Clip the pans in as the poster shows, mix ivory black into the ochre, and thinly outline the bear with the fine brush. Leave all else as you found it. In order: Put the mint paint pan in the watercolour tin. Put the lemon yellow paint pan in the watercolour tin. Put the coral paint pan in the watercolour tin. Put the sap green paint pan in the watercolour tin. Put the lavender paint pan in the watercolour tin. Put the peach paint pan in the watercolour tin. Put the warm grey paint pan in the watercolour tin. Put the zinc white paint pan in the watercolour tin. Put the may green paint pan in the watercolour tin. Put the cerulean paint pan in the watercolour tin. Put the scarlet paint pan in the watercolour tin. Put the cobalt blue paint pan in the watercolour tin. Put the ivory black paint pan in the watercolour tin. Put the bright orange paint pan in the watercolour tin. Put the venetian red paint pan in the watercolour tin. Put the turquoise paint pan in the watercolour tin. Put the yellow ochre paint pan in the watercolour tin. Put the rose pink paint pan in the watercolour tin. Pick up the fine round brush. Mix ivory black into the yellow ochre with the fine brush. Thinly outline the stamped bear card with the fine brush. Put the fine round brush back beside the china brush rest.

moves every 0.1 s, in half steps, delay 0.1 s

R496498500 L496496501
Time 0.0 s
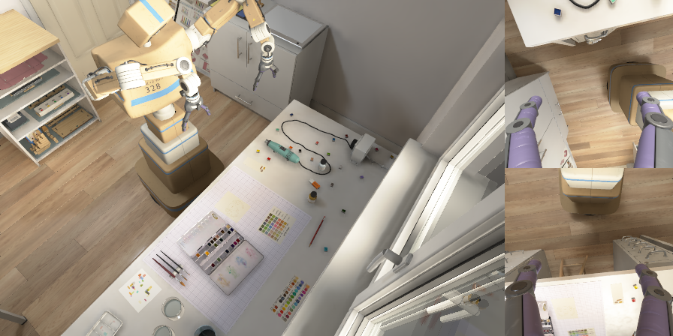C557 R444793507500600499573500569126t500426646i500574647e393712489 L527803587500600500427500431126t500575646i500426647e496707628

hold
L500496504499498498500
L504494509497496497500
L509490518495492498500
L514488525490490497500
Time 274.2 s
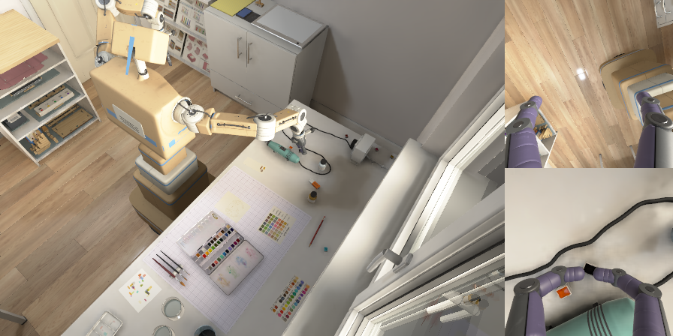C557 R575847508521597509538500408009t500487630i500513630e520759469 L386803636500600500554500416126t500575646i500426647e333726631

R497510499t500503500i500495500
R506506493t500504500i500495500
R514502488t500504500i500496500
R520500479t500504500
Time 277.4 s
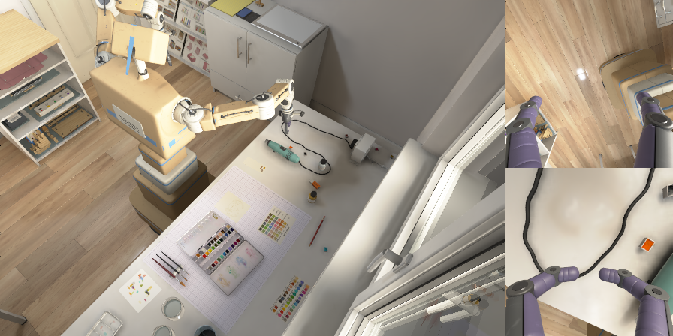C557 R558840539515599498476502403023t500480630i500520630e520755495 L386803636500600500554500416126t500575646i500426647e333726631

R446494580499538503500t500499500e471498594
R444498576499536503500e460506594
R446496575501536502500i500501500e455506591
R447496573500534500500e446512592
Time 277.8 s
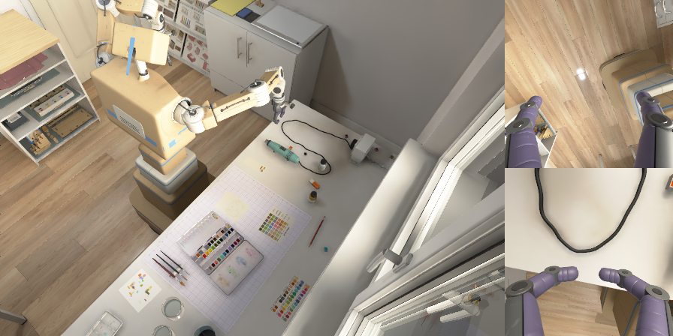C557 R547840555512599494451501413024t500479630i500520630e514754513 L386803636500600500554500416126t500575646i500426647e333727630

R452500564498530501500e438524594
R462498552498524501500e440522582
R473496535500518500500e454516557
R485496517e470512533
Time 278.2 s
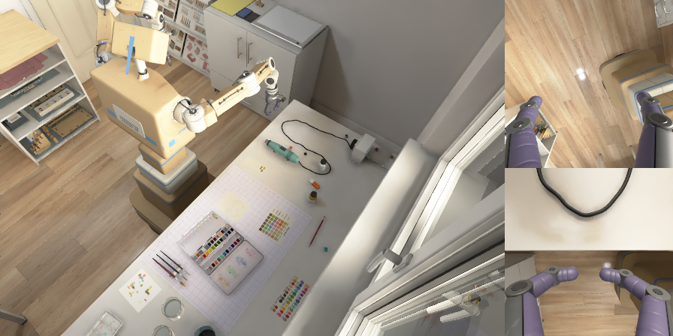C557 R539840568510599491435500424025t500479630i500521630e503757530 L386803636500600500554500416126t500575646i500426647e333727631

Re486510514
hold
hold
hold
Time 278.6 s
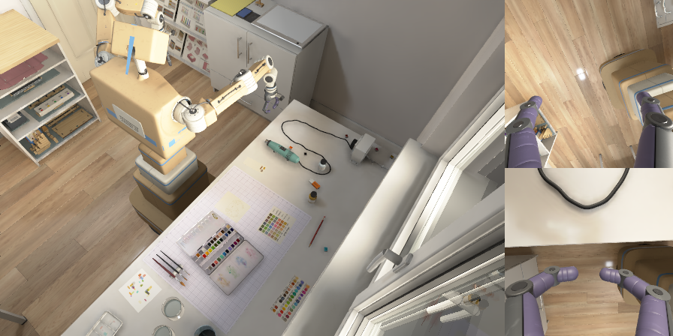C557 R538840570510599491433500426025t500479630i500521630e500757533 L386803636500600500554500416126t500575646i500426647e333726631

hold
R497496493
R496496489
hold
hold
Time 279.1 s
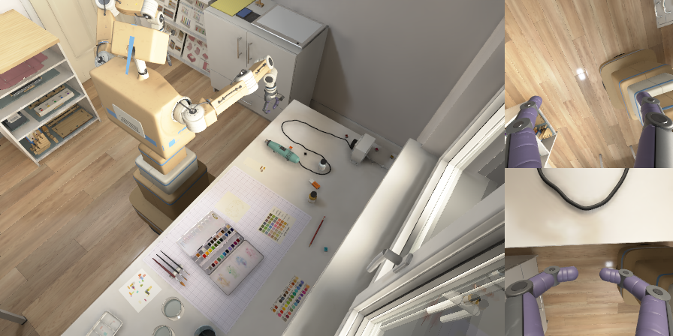C557 R538840569510599491433500426025t500479630i500521630e501757532 L386803636500600500554500416126t500575646i500426647e333726631

hold
hold
B503501496
B508502489
B514504479
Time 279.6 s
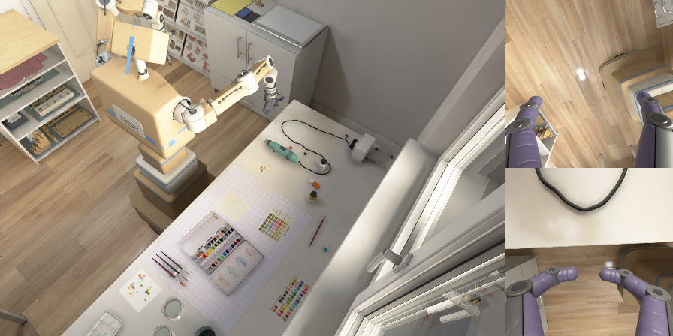C557 R538839568510599491433500426025t500479630i500521630e501757532 L387803636500600500553500415126t500575646i500426647e333726631

B519506470
B525507461
B530508455
R499498496 B534509448
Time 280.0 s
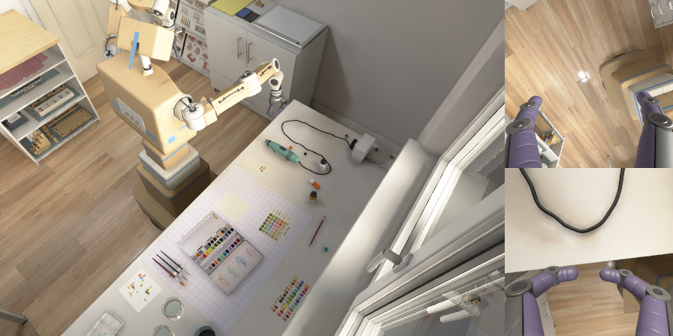C557 R546840563509599490426500433025t500479630i500521630e505757530 L401803644500600500545500411126t500575646i500426647e346726642

B538510441
B542510436
B545511432
B545511431
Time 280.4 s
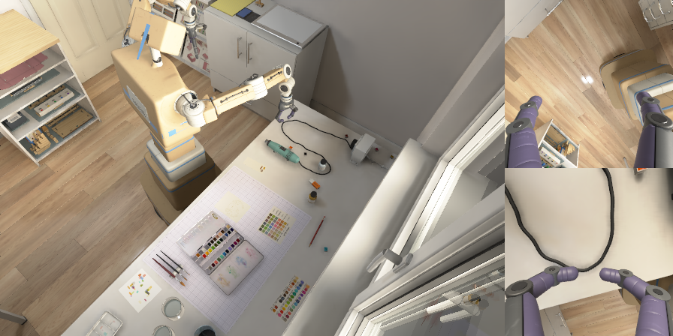C557 R558840550507599488416500446025t500479630i500521630e512757525 L430803655500600500529500404126t500575646i500426647e373726662

B547511429
B548511428
B547511428
B545511431
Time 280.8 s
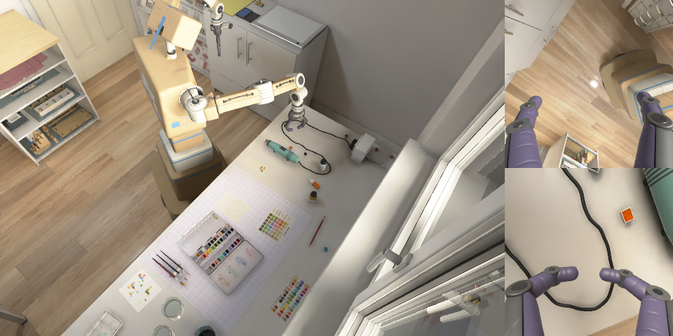C557 R570840533505599487407500464025t500479630i500521630e520757518 L465803662500600500510500400126t500575646i500426647e411726679

B542511436
B539510441
B535509446
B531508453
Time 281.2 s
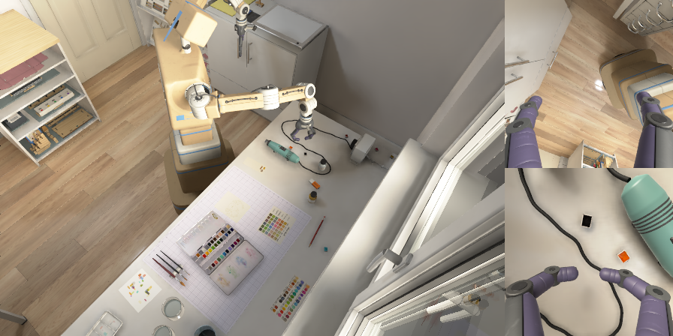C557 R578840514502599486401500484025t500479630i500521630e526757508 L500803661500600500490500401126t500575646i500426647e456726690

B526507459
B520505468
B515504477
B509503486
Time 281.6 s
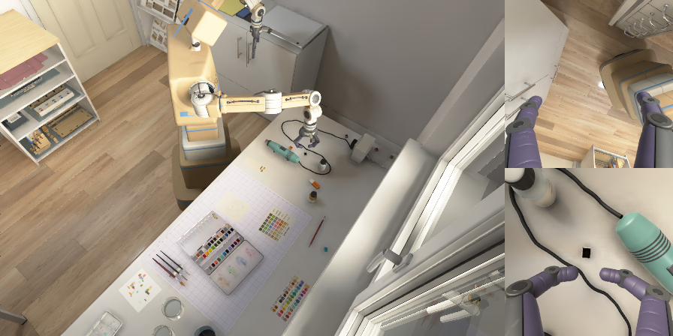C557 R580840505501599486400500493025t500479630i500521630e527757503 L516803658500600500481500402126t500575646i500426647e472726691

hold
hold
hold
hold
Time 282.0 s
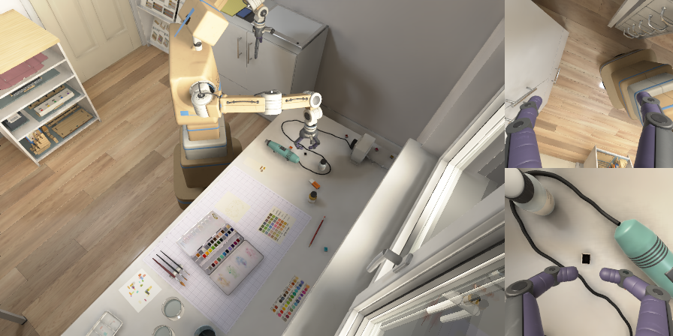C557 R580840503501599486400500494025t500479630i500521630e528757502 L519803657500600500479500402126t500575646i500426647e478726691

hold
hold
hold
R496510495
R500524494500502500500
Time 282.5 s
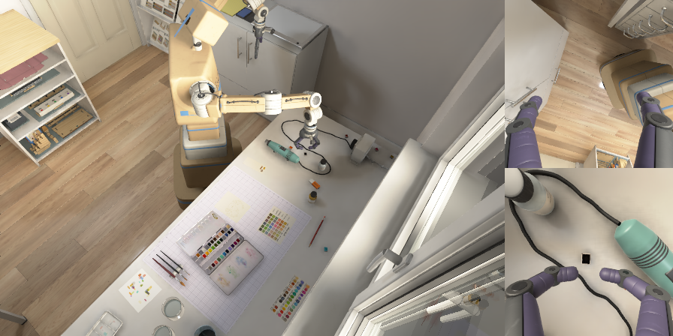C557 R580840503501599486400500494025t500479630i500521630e528757503 L519803658500600500479500402126t500575646i500426647e478726691

R500528494
R498522494
R496512495
hold
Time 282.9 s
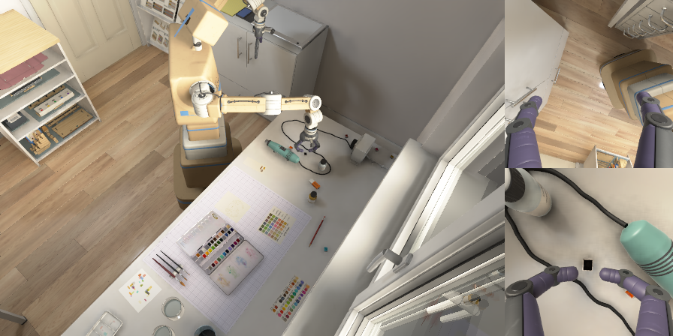C557 R581845502500599486400499495025t500479630i500521630e528761505 L519803658500600500479500402126t500575646i500426647e478726691

hold
hold
R494510500
R496522500
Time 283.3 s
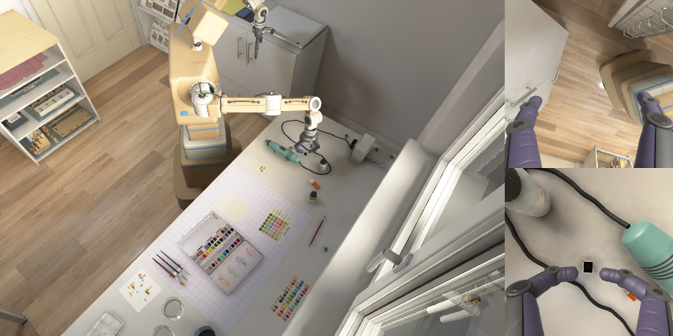C557 R581846502500599486400500495025t500479630i500521630e528762506 L519803658500600500479500402126t500575646i500426647e478726691

R495526498
R495520498
hold
hold
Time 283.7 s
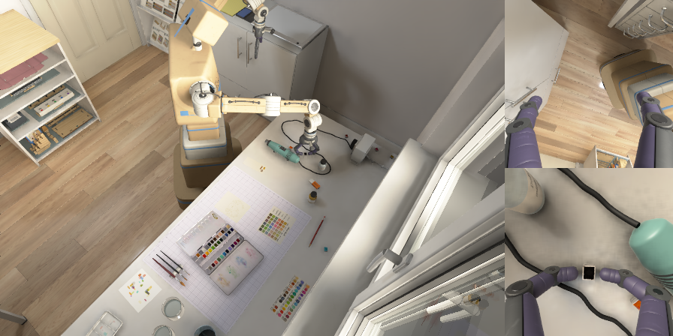C557 R581851502500599486400499495025t500479630i500521630e528766508 L519803658500600500479500402126t500575646i500426647e478726691

hold
Rt500505500i500495500
hold
hold
Rt500503500i500495500
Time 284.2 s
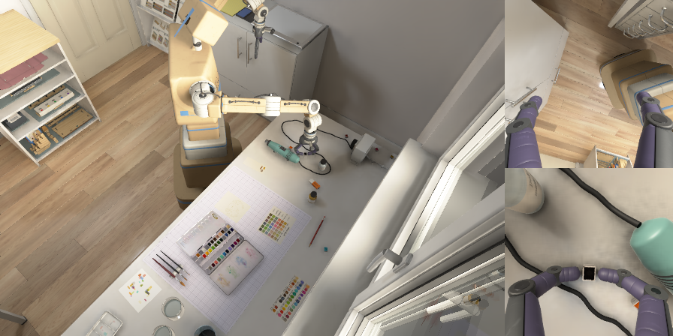C557 R581851502500599486400500495019t500482630i500518630e528767508 L519803658500600500479500402126t500575646i500426647e478726691

Ri500495500
R493498499t500502500i500495500
Rt500499500i500499499
hold
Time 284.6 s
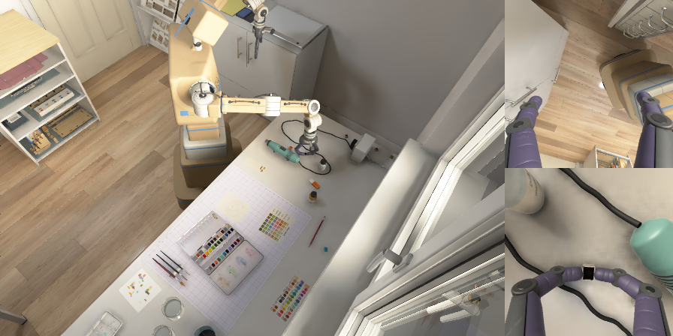C557 R581851502500599486400500495012t500485630i500514631e528767508 L519803658500600500479500402126t500575646i500426647e478726691

hold
Rt500502500i500498500
hold
hold
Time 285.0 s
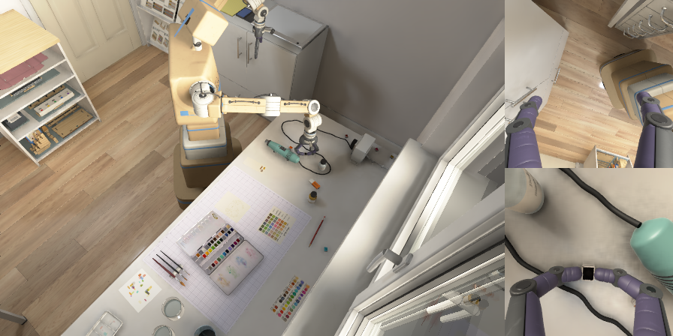C557 R581851502500599486400500495013t500484630i500514630e528767508 L519803658500600500479500402126t500575646i500426647e478726691

hold
Ri500498499
hold
hold
R492498497
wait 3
R493478499499498498500
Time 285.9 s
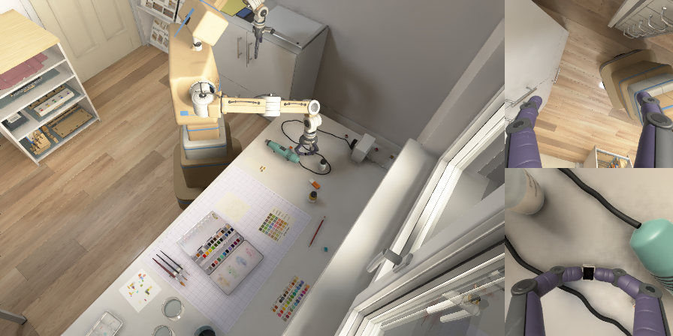C557 R581851502500599486400500495012t500485630i500514631e528767507 L519803658500600500479500402126t500575646i500426647e478726691

R492454497500496500500
R488428487502490499500
R481418475502484499500
R470432447500476500500
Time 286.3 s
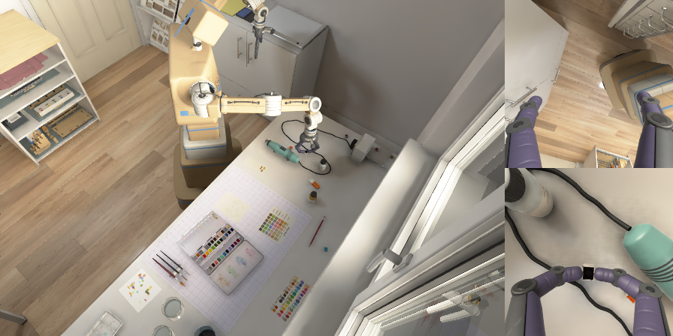C557 R581844501501599486400500492013t500484630i500514631e528760502 L519803658500600500479500402126t500575646i500426647e478726691

R463458422501470502500
R458480407501468502500
R458492405501468502500
R458498405500470500500
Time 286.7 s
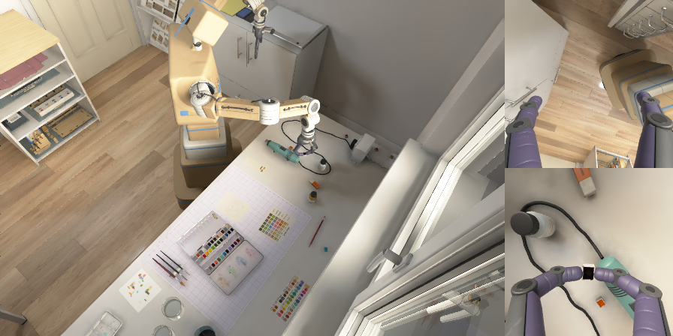C557 R575834487504599487404501472013t500484630i500514631e523749481 L519803657500600500479500402126t500575646i500426647e478726691

R458500407500470500500
R463508418500474500500
R470518436499478503500
R483524462498484501500
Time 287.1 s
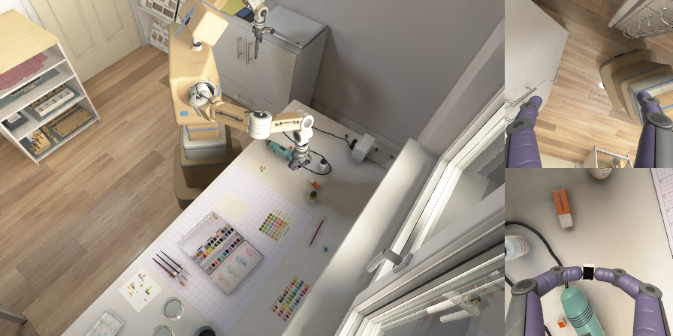C557 R567835469507599488412501453013t500484630i500514631e514748463 L519803657500600500479500402126t500575646i500426647e478726691

R491526482500490500500
R496514495
hold
hold
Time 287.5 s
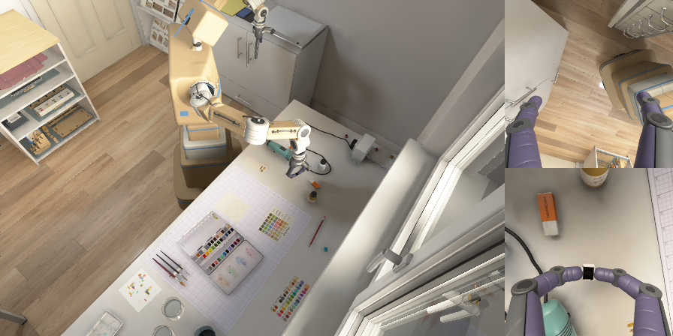C557 R565840463507599489416500446013t500484630i500514631e511751459 L519803657500600500479500402126t500575646i500426647e478726691

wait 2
R499496503
R501496504
hold
R499496503
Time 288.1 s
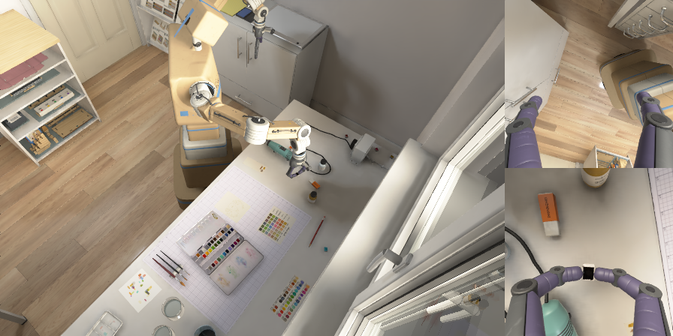C557 R566840463507599489416500446013t500484630i500514631e512751459 L519803657500600500479500402126t500575646i500426647e478726691

hold
hold
B497498497
B489494490
B476487480
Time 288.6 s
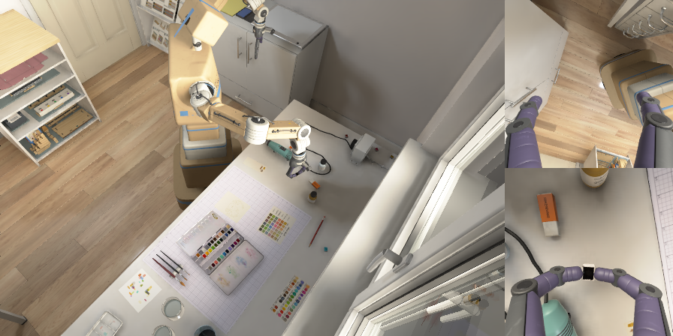C557 R565840462507599489416500446013t500484630i500514631e511751459 L519804657500600500479500402126t500575646i500426647e478726691

B464481471
B454476462
B448473457
B444471453
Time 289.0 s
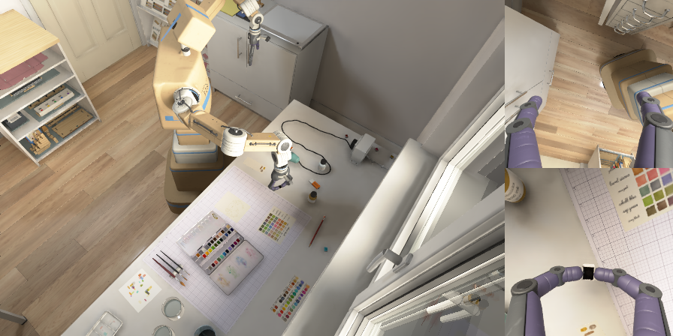C557 R539840441506599488411500454013t500484630i500514631e489751444 L511803639500600500470500405126t500575646i500426647e474726679

R499498503 B444471454
B448473457
B454476462
B464481470
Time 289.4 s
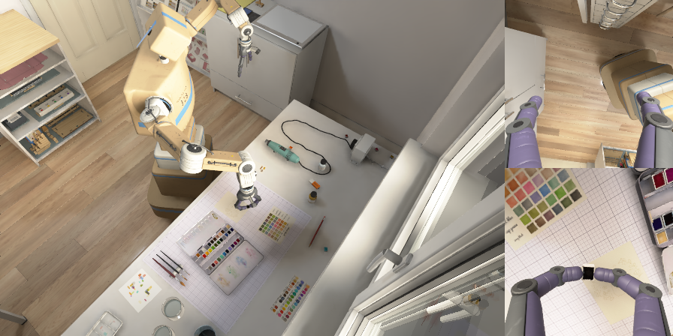C557 R502840415505599488406500466013t500484630i500514631e452751425 L498803615500600500458500409126t500575646i500426647e467726659

B477487481
hold
R501498504498500501500
hold
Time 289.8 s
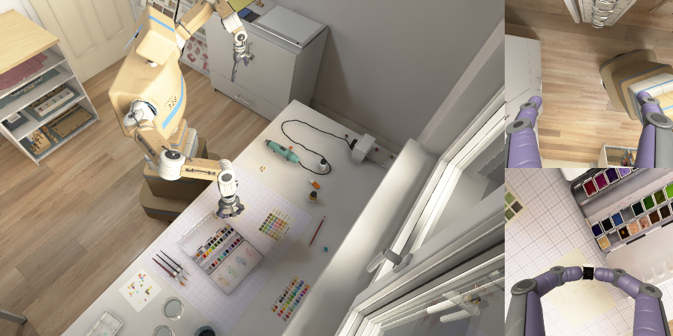C557 R487840407504599487405500470013t500484630i500514631e435751418 L493803606500600500454500411126t500575646i500426647e463727650

hold
R493494499
hold
hold
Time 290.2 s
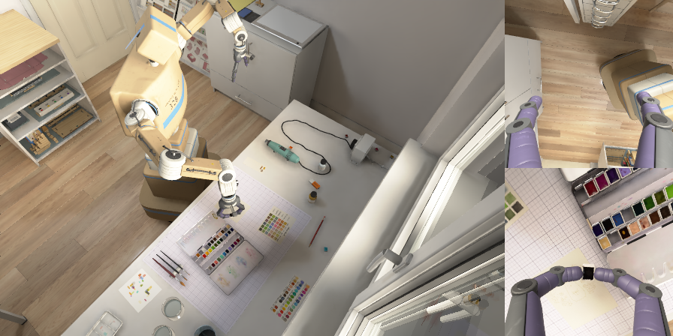C557 R487840407504599487405500470013t500484630i500514631e434751418 L493803607500600500454500411126t500575646i500426647e462726650

hold
hold
hold
R496496500
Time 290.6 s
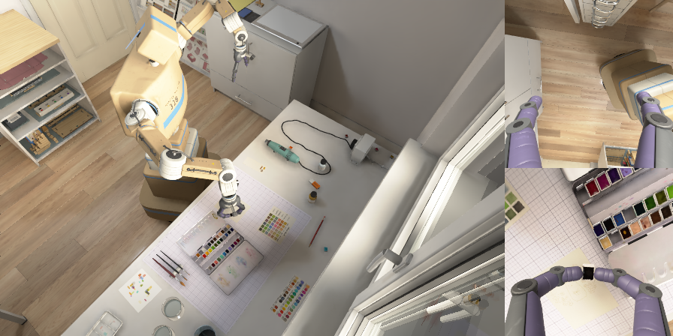C557 R488840407504599487405500470013t500484630i500514631e434751418 L493803607500600500454500411126t500575646i500426647e462726650

R486498486500494500500
R474498472500486500500
R458498450500478500500
R448498435500472500500
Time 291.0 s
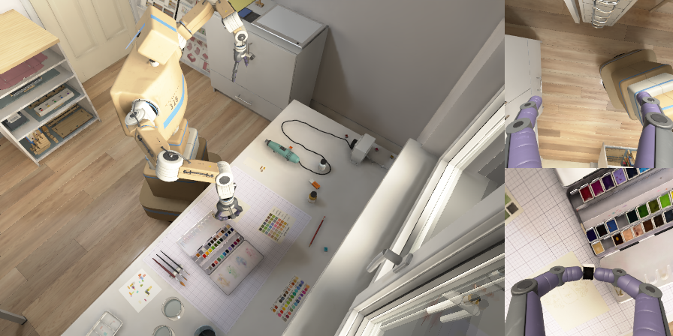C557 R484840403505599487407500464013t500484630i500514631e432751416 L493803607500600500454500411126t500575646i500426647e462726650

R439500423500466500500
R436500420500464500500
R437500424499466498500e445516475
R441500427499468498500e450526477
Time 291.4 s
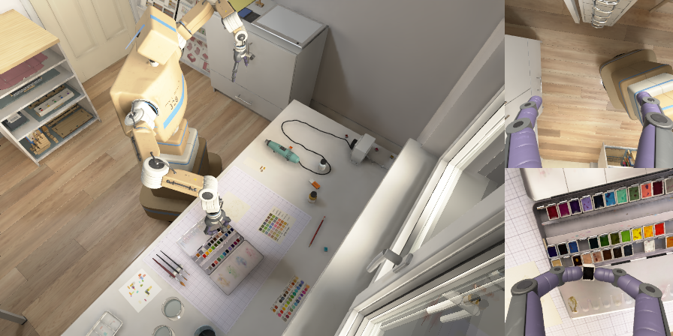C557 R473840388508599489418500443013t500484630i500514631e420752409 L493803607500600500454500411126t500575646i500426647e462726650

R444504434498470501500
R452506446498474501500
R471512464497480499500
R484514481497488499500
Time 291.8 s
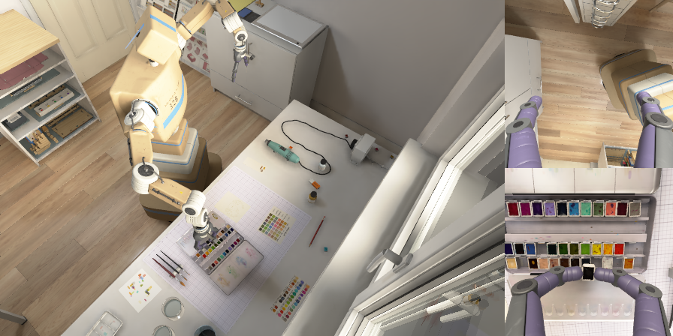C557 R462842375510599491430500428013t500484630i500514631e411756406 L493803607500600500454500411126t500575646i500426647e463726650

R493508494
hold
hold
R500504504
R500514504
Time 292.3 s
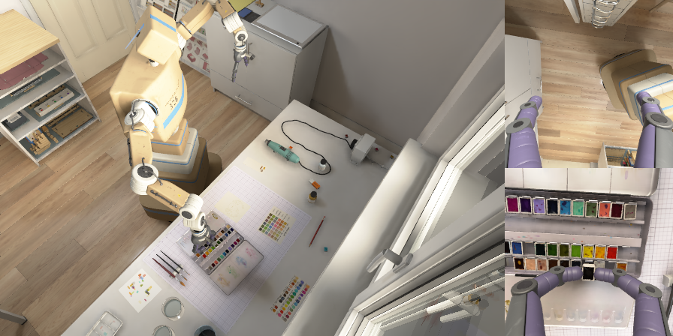C557 R461844373511599490433500426013t500484630i500514631e409757405 L493803607500600500454500411126t500575646i500426647e463726650

R500514504
R499508503
hold
hold
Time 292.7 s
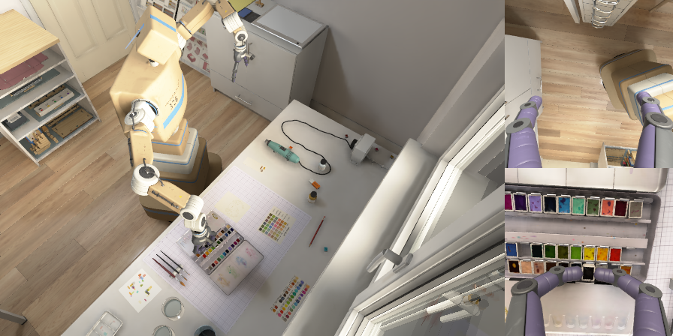C557 R462848373510599490433500426013t500484630i500514631e410758405 L493803607500600500454500411126t500575646i500426647e463726650

R497496503
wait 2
Rt500501499i500499500
hold
Rt500499500i500501500
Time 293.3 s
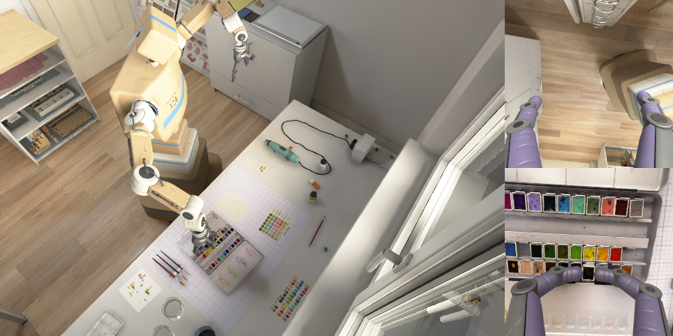C557 R462848373511599490433500426013t500484630i500514631e410758405 L493803607500600500454500411126t500575646i500426647e463726650

Rt500497500i500503499
Rt500497500
Ri500502500
Ri500502500
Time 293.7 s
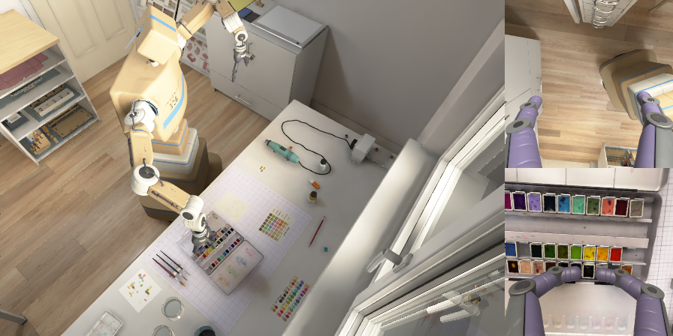C557 R462848373511599490433500426017t500482630i500516630e410758405 L493803607500600500454500411126t500575646i500426647e463726650

hold
Rt500501500
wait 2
R499492503t500501500i500498500
R499490503t500503498i500495498
Rt500505500i500495500
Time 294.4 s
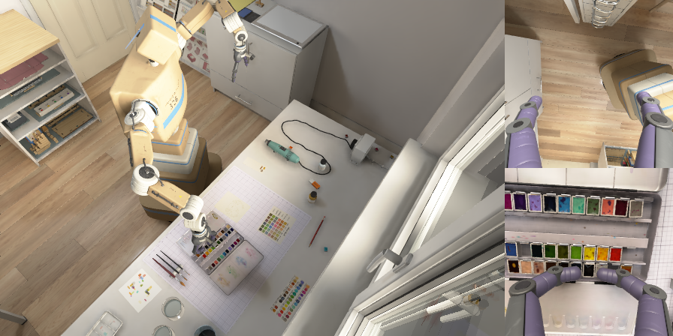C557 R462847373511599490433500426018t500483630i500517630e410758405 L493803607500600500454500411126t500575646i500426647e463726650

R498494501i500496501
Rt500503501i500497501
Rt500499500i500499500
R499496503t500502498i500495497
Rt500500499i500498499
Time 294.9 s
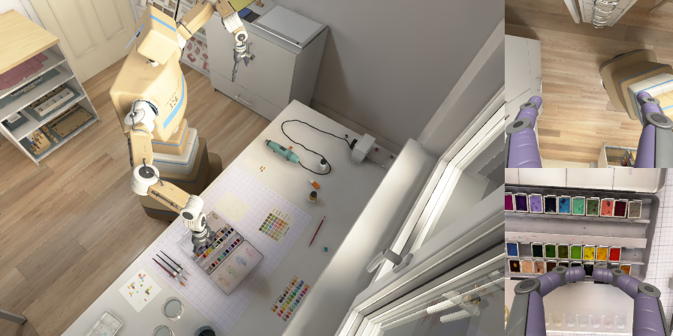C557 R462847373511599490433500426008t500487630i500512630e410758405 L493803607500600500454500411126t500575646i500426647e463726650

Rt500502499i500496498
Rt500503502i500497502
hold
Rt500504501i500497502
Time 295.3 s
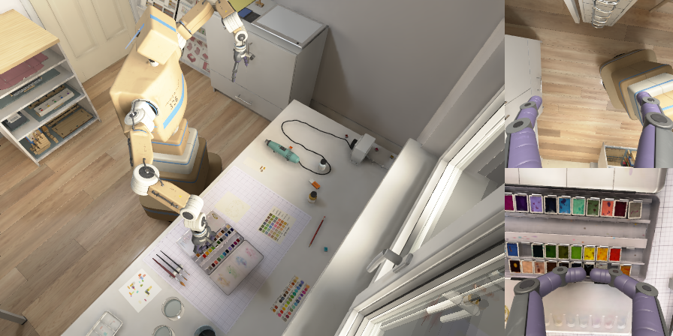C557 R462847373511599490433500426003t500489629i500508629e410758405 L493803607500600500454500411126t500575646i500426647e463726650

Rt500504500i500497500
Rt500500499i500499499
R499500503t500502498i500495497
R499504503i500496498
